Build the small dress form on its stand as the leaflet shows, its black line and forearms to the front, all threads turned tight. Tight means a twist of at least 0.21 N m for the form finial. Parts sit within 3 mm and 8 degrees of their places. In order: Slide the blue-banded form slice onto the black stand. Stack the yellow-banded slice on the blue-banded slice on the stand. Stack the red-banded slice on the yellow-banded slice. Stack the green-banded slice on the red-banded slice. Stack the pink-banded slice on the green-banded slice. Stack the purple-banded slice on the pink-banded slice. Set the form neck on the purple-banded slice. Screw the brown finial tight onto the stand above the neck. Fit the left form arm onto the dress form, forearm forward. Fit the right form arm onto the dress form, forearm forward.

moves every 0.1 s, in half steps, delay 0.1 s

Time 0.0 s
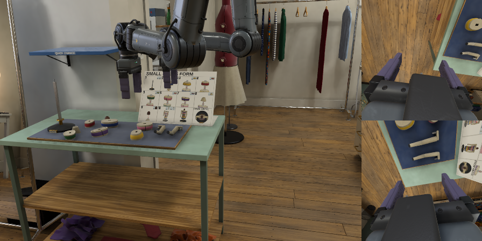C517 R488565601500600500526500596094e559517545 L455559533500600500527500596094e502514456

hold
R495496496501500503500 L497498492501500503500
R486492487502500505500 L491494481501500507500
R470484472503500512500 L478490458503500512500
R452472458505500519500 L464484435505500519500
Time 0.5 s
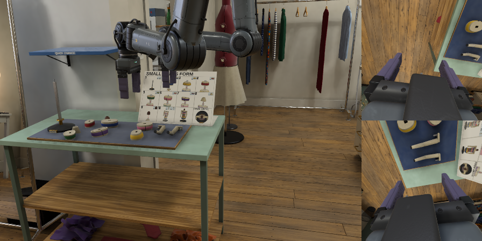C517 R485563598495600502526499596094e560517543 L452558528494600502527500596094e502515450

R438466446506500526500 L455480416506500526500
R428464439507500531500 L451478410507500529500
R427464437507500531500 L451480406507500529500
R424466438508500532500 L449480405507500531500
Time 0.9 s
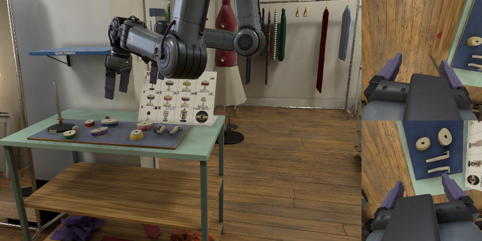C517 R471556587476597507527500596094e562516540 L443554511476597507527500596094e501517434

R428472439508500532500 L452482408507500529500
R436476445507500529500 L454486413508500527500
R451484458504500521500 L465490433506500522500
R468490473503498514500 L477492458503500514500
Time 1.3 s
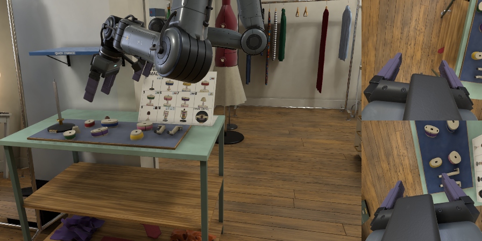C517 R455550574455588513527500596094e568516552 L432550490455588513527500596094e502512406

R482494486 L485496479501500507500
R495498496501500503500 L497500492501500503500
hold
hold
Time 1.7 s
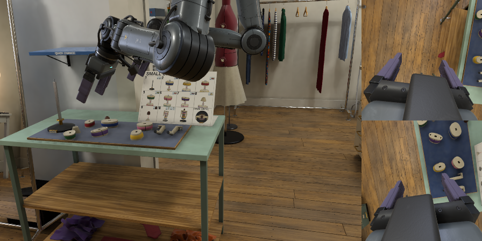C517 R453549572452587514527500596094e568516555 L430549487452587514527500596094e502511402

hold
R500504500 L500504500
R500512500e500512489 L500512500e496510498
R500522500e499524491 L500522500e496522498
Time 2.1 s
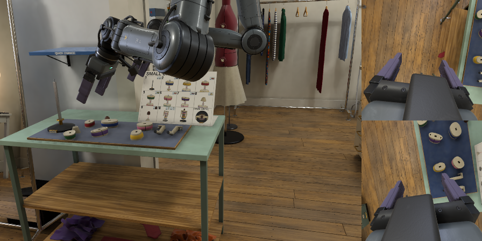C517 R453551572452587513526500596094e568517554 L430551488452587514527500596094e502511402

R500530500e501534498 L498530499e499534502
R499538502e502538501 L499540502e501540503
R500548500e502540496 L502550501e500540500
R499548497e502540496 L503548499e499538497
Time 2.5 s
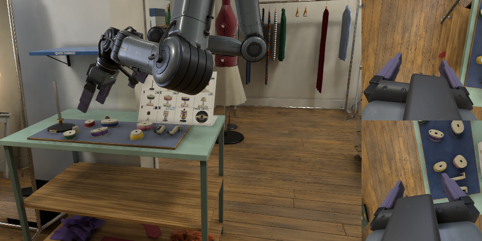C517 R453558572452587513526500596094e568523554 L430558488452587513527500596094e502517402

R500544500e503540499 L500544500e498538499
R499540502e502540501 L498540499e500540500
R500538500e502540501 L500536500e500540500
R501538498e502540501 L500538500e500540500
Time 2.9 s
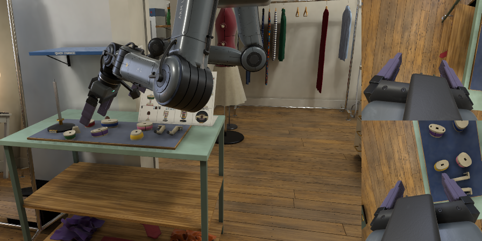C517 R453568572452587514526500596094e568532553 L430568488452587513527500596094e501526402

R500540500e503540499 L500540500e499540502
R499540502e501540498 L500538500e500540500
R500540500e501540498 L500538500e500540500
R500538500e502540501 L500538500e499540502
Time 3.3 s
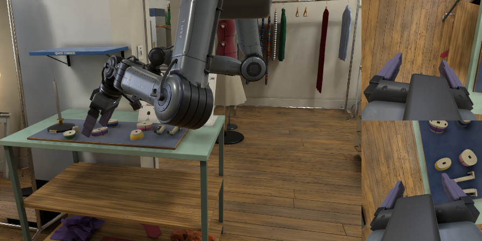C517 R453578572452587513526500596094e568543553 L430578487452587513527500596094e501537402

R500538500e502540501 L502540501e499540502
R500538500e502540501 L500540500e500540500
R500538500e502540501 L498538499e500540500
R500540500e502540501 L500540500e500540500
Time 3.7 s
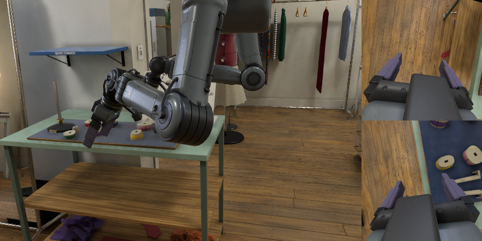C517 R453586572452587513526500596094e568550553 L430586487452587513527500596094e501544402

R500542500e503540499 L502540501e500540500
R500538500e501540498 L500538500e500540500
R500538500e500540500 L498538499e500540500
R500538500e502540501 L500538500e499540502
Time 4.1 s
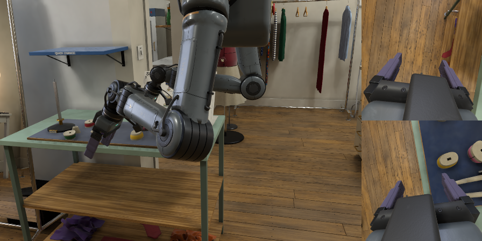C517 R453595572452587513526500596094e568558553 L430595487452587513527500596094e501553402

R500532500e501540503 L502532501e501540503
R500522500e500534504 L502522501e501536503
R498510499e501518503 L500512500e501520503
Re500504500
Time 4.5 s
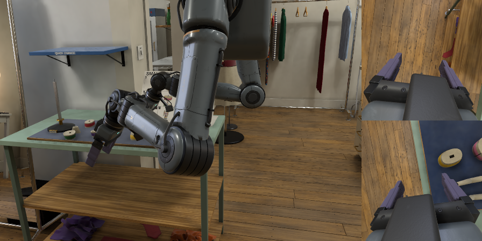C517 R453601572452587513526500596094e568568554 L430601487452587513527500596094e502562402

Re503498499
Re503500499
L498500499
hold
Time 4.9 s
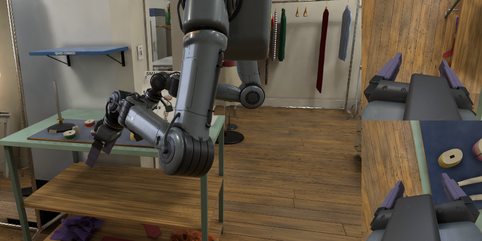C517 R453601572452587513526500596094e568567554 L430601487452587513527500596094e502562402

B500500498
B501500494
B502500488
B503500482
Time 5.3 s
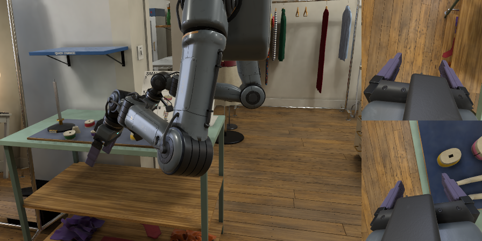C517 R454601573452587514528500596094e568567554 L430601489452587514528500596094e501562403

B504500476
B505500471
B506500466
B506499460
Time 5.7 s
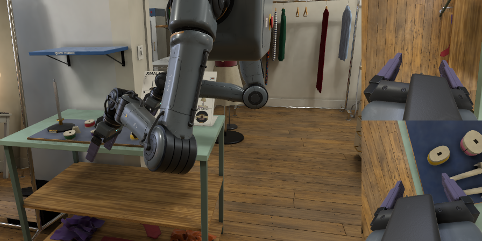C517 R459601580453587518535500594094e571567552 L428601499453587518536500593094e493562406

B507499454
B508500450
B509500445
B510499441
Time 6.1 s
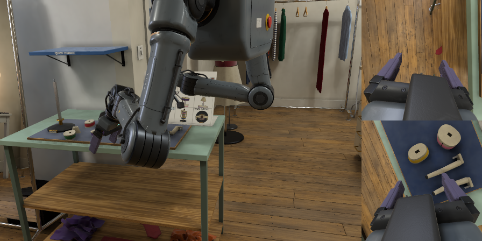C517 R470601593456587524548500587094e577567549 L427601517456587524549500587094e479562415

B510499437
R502500502 B511499433
B511499430
B512499427
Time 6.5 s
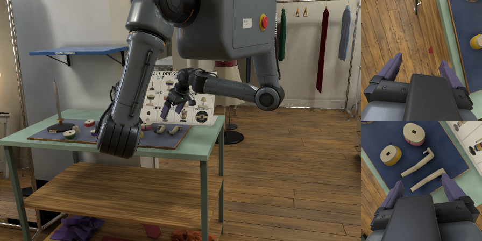C517 R488601607462587533565500576094e583567543 L431601541462587533565500576094e462562431

B512499424
B513499422
B513499420
B513499419
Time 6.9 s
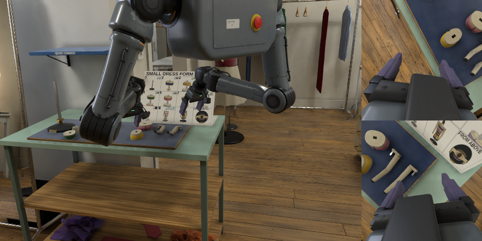C517 R512601619471587541581500558094e589567534 L441601569471587541581500558094e445562454

B513499417
B514499416
B514498416
B513498418
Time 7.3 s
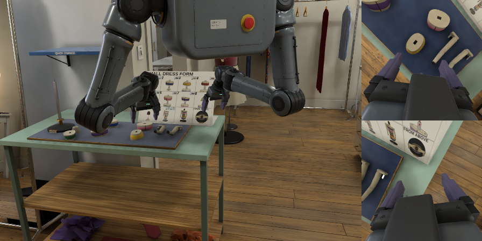C517 R541601625482587547593500536094e594567523 L459601595482587547594500535094e433562482

B513499418
B513499419
B513499420
B513499422
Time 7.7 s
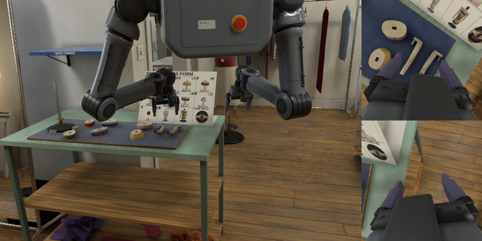C517 R573601623496587550600500508094e595567509 L486601617496587550600500507094e430562520

B512499424
B511499427
B511499431
B511499434
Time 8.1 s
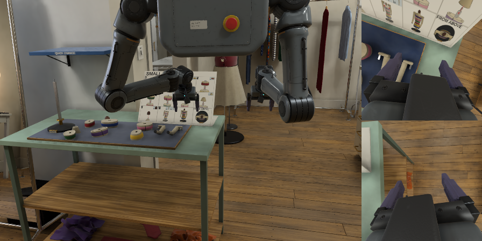C517 R595601616506587549599500487094e594567501 L508601628506587550599500487094e433562541

L500500500 B510499438
B510500442
B509500446
B508499450
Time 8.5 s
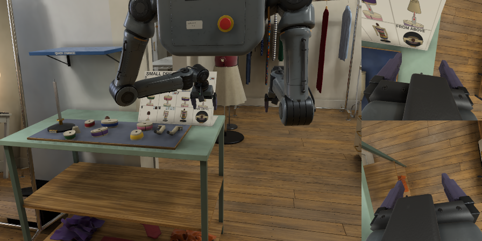C517 R614601606516587547595500469094e591567493 L531601633516587547595500468094e441562563

B507499455
B506500461
B505500467
B505500472
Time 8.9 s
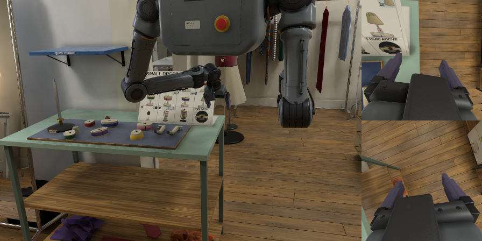C517 R626601596522587545590500456094e588567487 L548601635522587545590500456094e450562578

B504500477
B503500483
B502500489
B501500494
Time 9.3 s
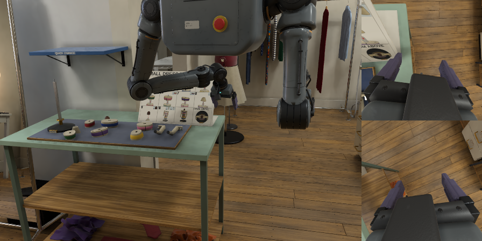C517 R631601591525587543587500451094e586567485 L555601635525587543587500450094e455562585

hold
hold
L478500501500502500490
L453500503500506500500
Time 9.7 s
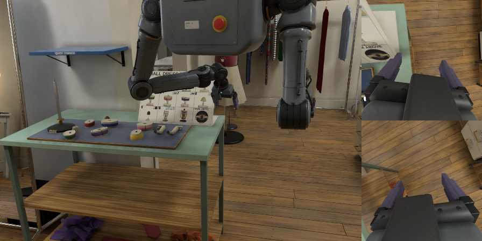C517 R632601591525587543587500450094e586567484 L556601635525587543586500450094e456562586

L424502505500510500500
L406502507502512498500
L398502507502512498500e510502350
L399500512502510500500e552502366
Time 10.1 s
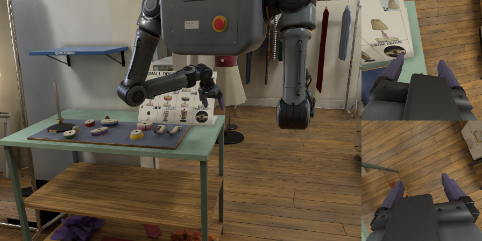C517 R632601591525587543587500450094e586567484 L538601636529586541582499443084e450563564

L399502512502510500500e569504403
L400504510502512500500e523500465
L379506509502516500500e458490510
L355506513502518500500e414476524
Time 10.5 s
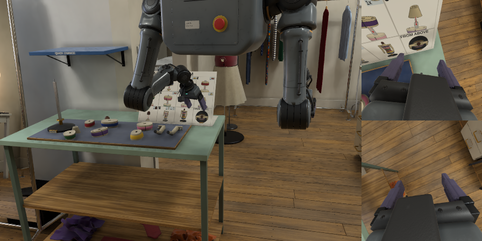C517 R632601591525587543587500450094e586567484 L516602638534585540576500435084e459563542

L349506511500520500500e377452523
L357504510500522498500e370434520
L363504512500520498500e385426514
L369504511502520498500
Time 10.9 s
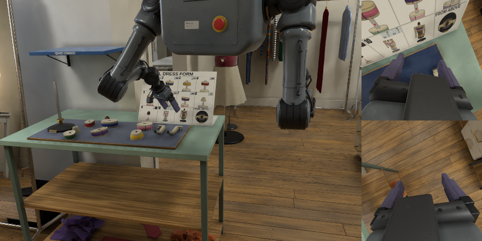C517 R632601591525587543587500450094e586568484 L483603641540585535565500424084e435554546

L375504510502522498500e429438516
L379506509500522498500e430434524
L383506509502520498500e445444528
L390506508502520498500
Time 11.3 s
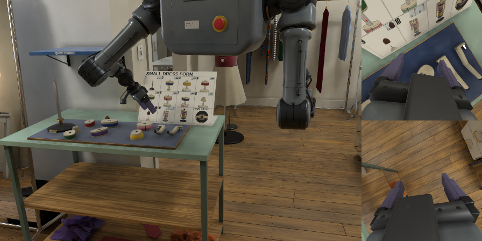C517 R632601591525587543587500450094e586567484 L452604644548583528550500413084e415536552

L398508505500520498500e460452541
L402508504500520498500e454440550
L406508505500520498500e461442557
L410508505500520498500
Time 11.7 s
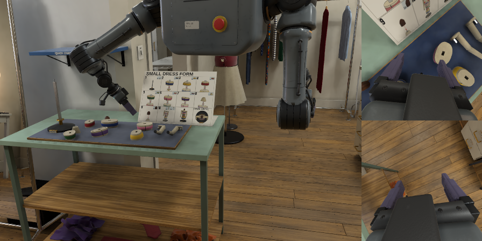C517 R632601591525587543587500450094e586568484 L432606645553582521537500407084e408527560

L421510505500520498500
L427510504500520500500
L431510502500520500500e496454586
L437510501500520498500e504454596
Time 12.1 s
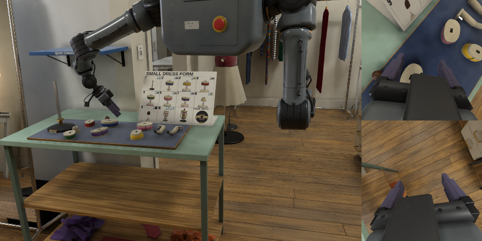C517 R632601591525587543587500450094e586567484 L413608646557581511520500402084e404515581

L451510503500516498500e511464589
L463506503500512500500
L470508500500512500500
L470508500500512500500
